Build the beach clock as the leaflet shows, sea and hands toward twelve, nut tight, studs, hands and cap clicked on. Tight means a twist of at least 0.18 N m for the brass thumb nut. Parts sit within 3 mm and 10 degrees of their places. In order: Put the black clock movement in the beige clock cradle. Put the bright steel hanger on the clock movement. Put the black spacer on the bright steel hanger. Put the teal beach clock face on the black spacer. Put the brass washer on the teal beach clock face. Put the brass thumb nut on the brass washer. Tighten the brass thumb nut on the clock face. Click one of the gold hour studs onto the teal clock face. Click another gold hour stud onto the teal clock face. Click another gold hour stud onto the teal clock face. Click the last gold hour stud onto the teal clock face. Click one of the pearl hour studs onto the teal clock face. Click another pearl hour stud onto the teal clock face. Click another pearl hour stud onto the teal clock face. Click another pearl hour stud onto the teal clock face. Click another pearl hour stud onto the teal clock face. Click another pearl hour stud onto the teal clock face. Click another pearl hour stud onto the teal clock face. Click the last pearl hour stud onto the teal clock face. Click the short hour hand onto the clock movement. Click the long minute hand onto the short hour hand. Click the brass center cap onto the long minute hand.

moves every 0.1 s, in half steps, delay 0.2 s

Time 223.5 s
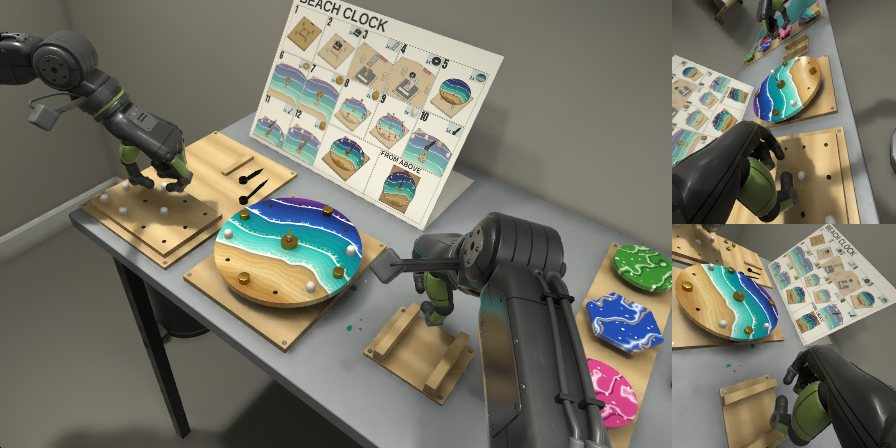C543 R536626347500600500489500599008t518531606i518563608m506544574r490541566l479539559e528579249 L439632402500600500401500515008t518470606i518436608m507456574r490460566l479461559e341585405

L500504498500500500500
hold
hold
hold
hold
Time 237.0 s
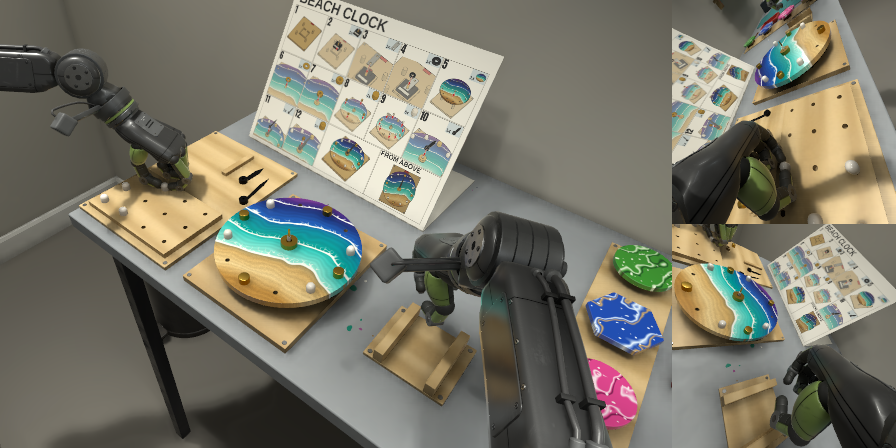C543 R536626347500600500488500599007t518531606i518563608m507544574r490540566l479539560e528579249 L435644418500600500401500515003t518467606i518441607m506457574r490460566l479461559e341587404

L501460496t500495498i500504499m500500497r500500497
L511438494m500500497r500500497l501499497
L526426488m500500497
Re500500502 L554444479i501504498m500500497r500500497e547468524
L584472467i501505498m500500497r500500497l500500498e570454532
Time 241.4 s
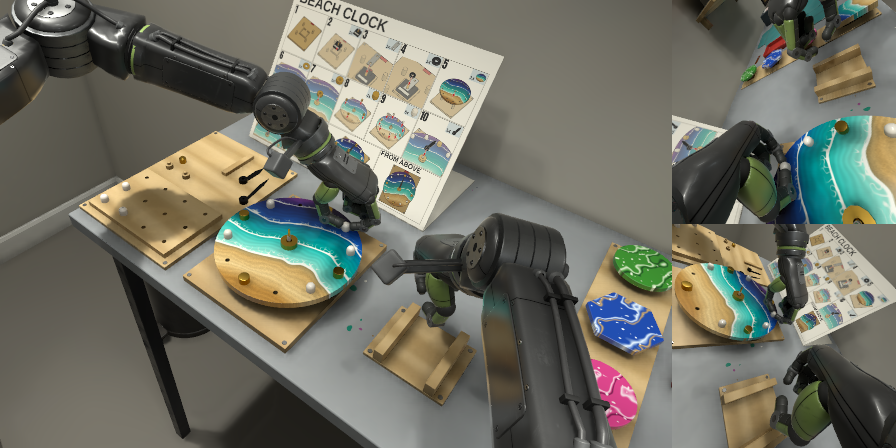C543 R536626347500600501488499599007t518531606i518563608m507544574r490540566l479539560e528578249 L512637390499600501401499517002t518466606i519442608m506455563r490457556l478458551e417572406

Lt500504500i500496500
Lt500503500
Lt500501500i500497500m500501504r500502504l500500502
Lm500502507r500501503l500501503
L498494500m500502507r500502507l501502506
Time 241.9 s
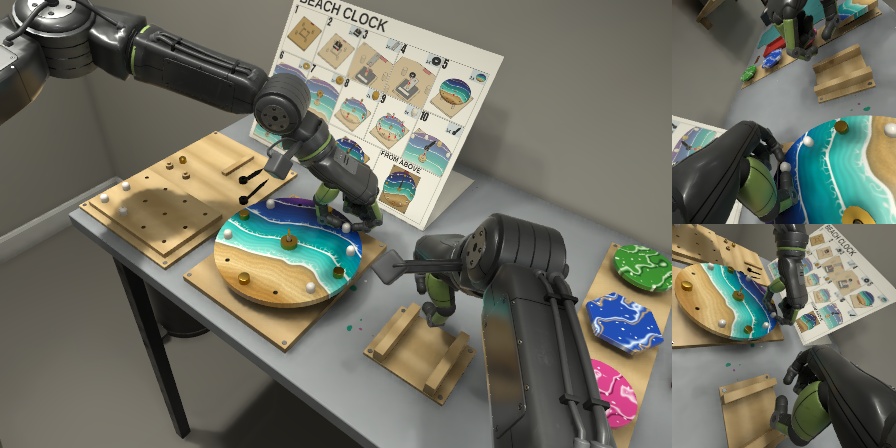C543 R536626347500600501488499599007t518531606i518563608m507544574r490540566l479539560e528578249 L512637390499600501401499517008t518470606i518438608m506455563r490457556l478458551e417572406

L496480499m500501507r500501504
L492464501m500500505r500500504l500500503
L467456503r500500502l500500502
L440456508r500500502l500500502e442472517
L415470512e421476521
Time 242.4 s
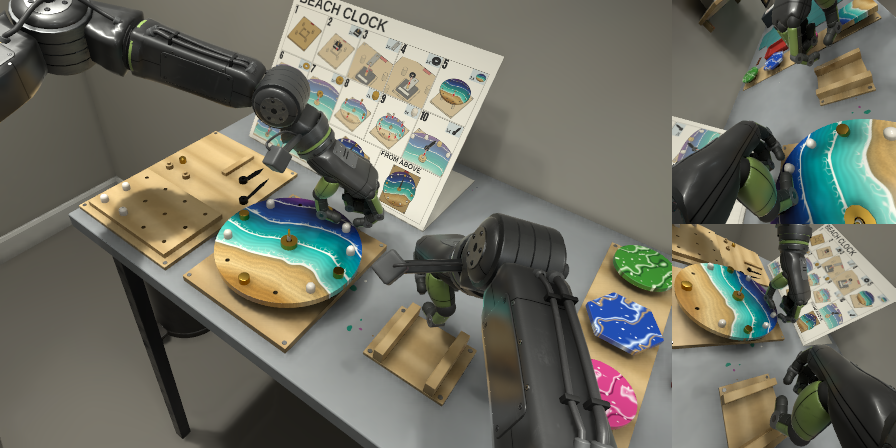C543 R536626347500600501488499599007t518531606i518563608m507544574r490540566l479539560e528578249 L511632390500600501401500517008t518469606i518437608m506457573r490459563l479460557e413569407

L399490512r500500502e409490523
L393500513r500501501e401502522
L394498515r500501501e396508517
L394498515e399512510
L393500513500498502500
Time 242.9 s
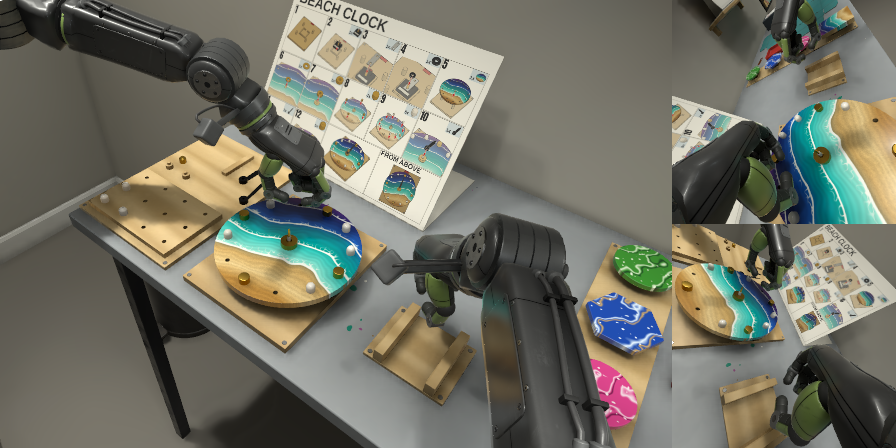C543 R536626347500600501488499599007t518531606i518563608m507544574r490540566l479539560e528578249 L486627393500600501401500517008t518469606i518437608m506457574r490459566l479460559e387566413

L393500513
L393498513l500501501
L394498513
L394498513
L394498513
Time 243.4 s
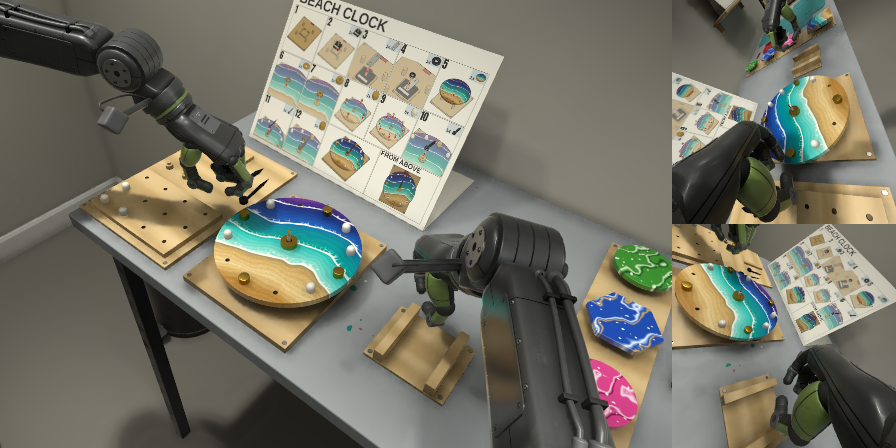C543 R536626347500600501488499599007t518531606i518563608m507544574r490540566l479539560e528578249 L458627397501600501401501516008t518469606i518437608m506457574r490460566l479461560e357575411

L394500513
L399502512500500502500
L409506509
L436522508e454546458
L463538504e472534471
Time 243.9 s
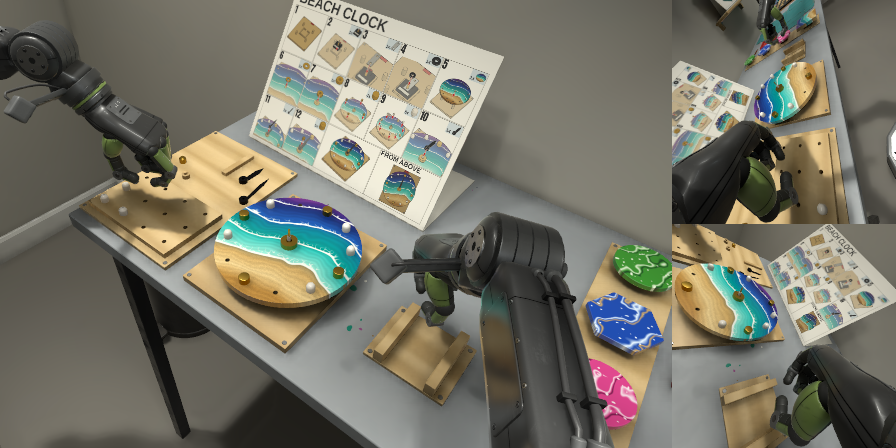C543 R536626347500600501488500599007t518531606i518563608m507544574r490540566l479539560e528578249 L432628400501600501401501515008t518469606i518437608m506457574r490460566l478461560e335589400

L484540501
L494534499500500502500
L498518498
hold
L500498500
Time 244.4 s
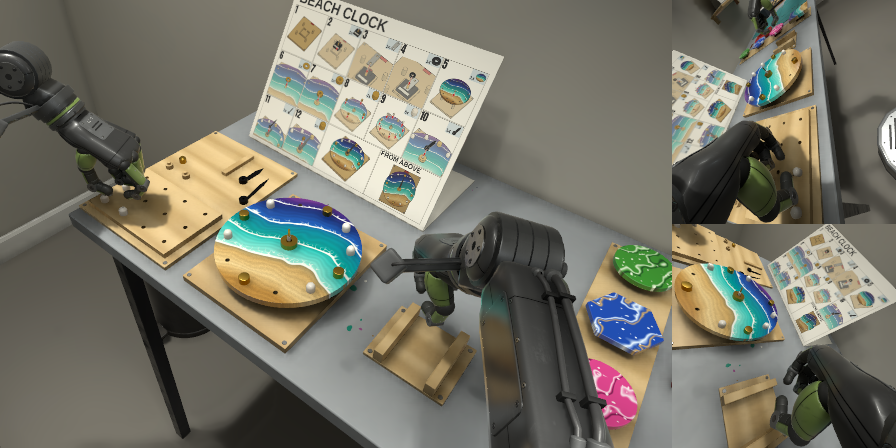C543 R536626347500600500488500599007t518531606i518563608m507544574r490540566l479539560e528578249 L423637401500600500401500516008t518469606i518437608m506457574r490460566l478461560e327596393

hold
L498500498
L498508498
L498516498
L500520498
L499522496
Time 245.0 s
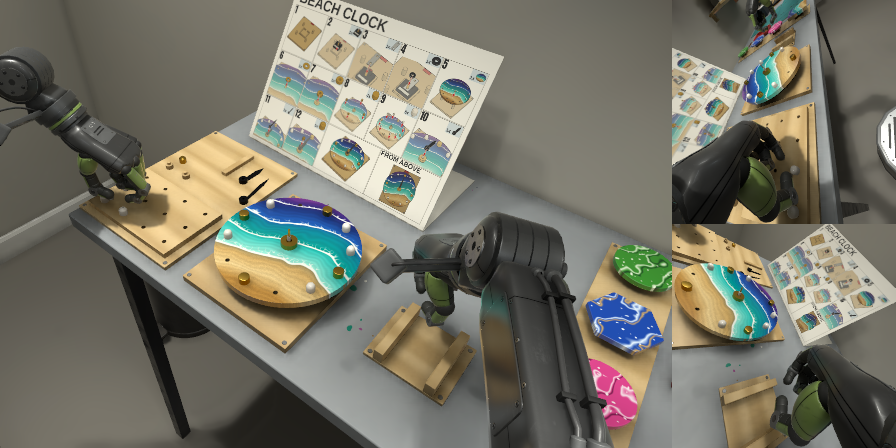C543 R536626347500600500488500599007t518531606i518563608m507544574r490540566l479539560e528578249 L423639401500600500401500515008t518469606i518437608m506457574r490460566l478461560e327596393

L498518498
L498514498
L500508498
hold
hold
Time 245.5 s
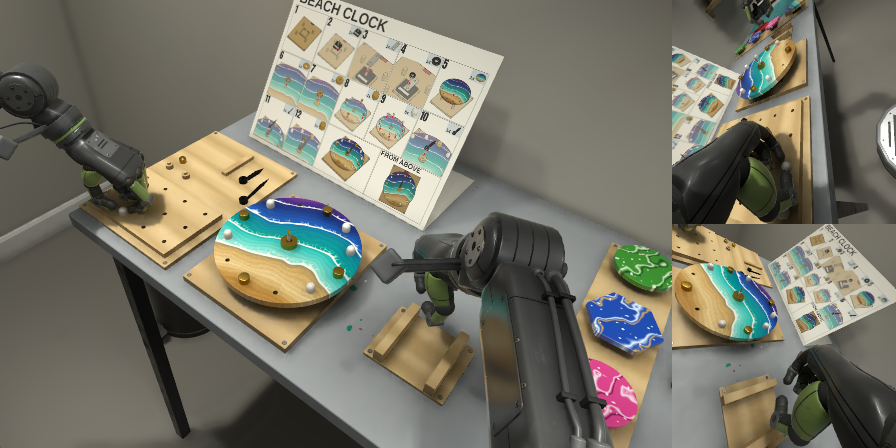C543 R536626347500600500488500599007t518531606i518563608m507544574r490540566l479539560e528578249 L423644401500600500401500515008t518469606i518437608m506457574r490460566l478461560e326596393

Lt499495501i500506500
hold
Lt500496500
Lt501500500i500501499
Lt501500499i501503498l501499499
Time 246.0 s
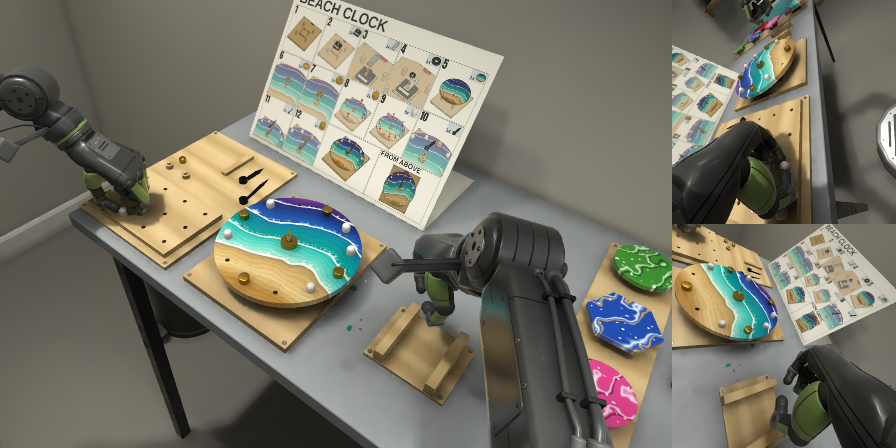C543 R536626347500600500488500599007t518531606i518563608m507544574r490540566l479539560e528578249 L423644401500600500401500515002t517466607i518441609m506457574r490460566l478461560e326596393

Lt500498498i501505497m500500497r500500497l501500497
L498496498
L500482498t500496497i501505498m500500497r500500497l501500497
L501464496t501496498m500500497r500500497l501500497
L507442493m500500497r500500497
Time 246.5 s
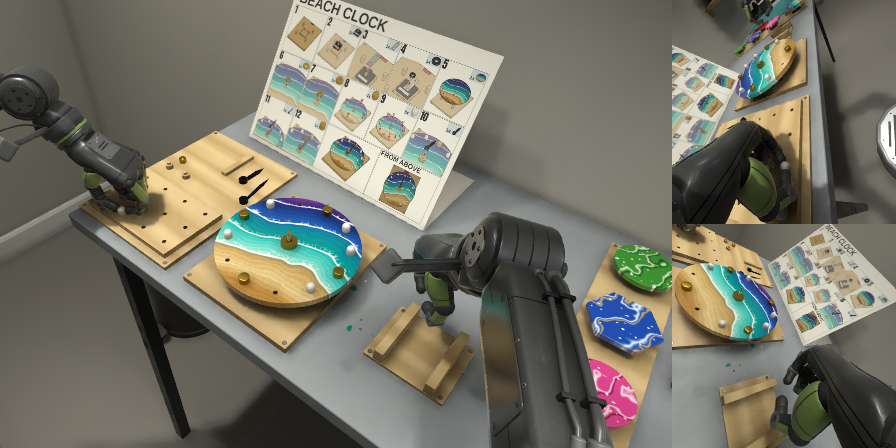C543 R536626347500600500488500599007t518531606i518563608m507544574r490540566l479539560e528578249 L423643401500600500401500515001t517466606i519443607m506457571r490460563l479461557e326596393

R498498500 L518428487m500500497r500500497l500500498
R492498513500504500500 L544444469m500500497r500500497l500500498
R483498530500510500500 L570470455
R471498552500516500500 L581490449m500500497r499499498l500499498
R460500572500520500500 L584496445
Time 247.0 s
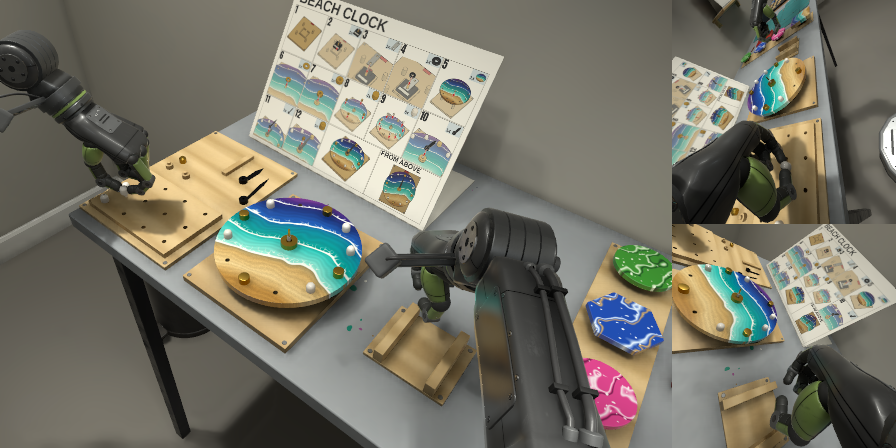C543 R534626351500600500492500600007t518531606i518563608m507544574r490540566l479539560e528577252 L432630396500600500401499515001t518466606i519443608m506457566r491460559l479461553e335589400

R452498583500524500500e485472579 L584500445e594438546
R447496589502526498500e478468586 L584498445500502498500m500499498r500499499l500499499e601434537
R447496589502526498500e471474590 L582496445e607440528
R449496587500526500500e464480593 L582498445e611450518
R452496581500524500500e461486589 L579498448m500499500r500499499l500499499e608460510
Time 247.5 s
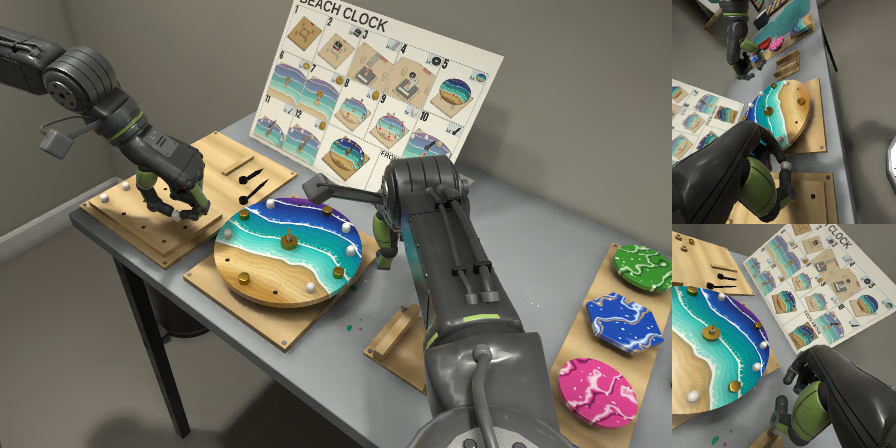C543 R521627374500600500514500599007t518531606i518563608m507544574r490540566l479539560e523571274 L455629381499600500401499517001t518466606i519443608m506456563r490459557l478459552e361572412

R458500570502522498500e461492577 L571500453e595472503
R473512542502514498500 L544510469e563488500
R487520516 L519518485r500499499
R496514501500502500500 L505512495
R498504498
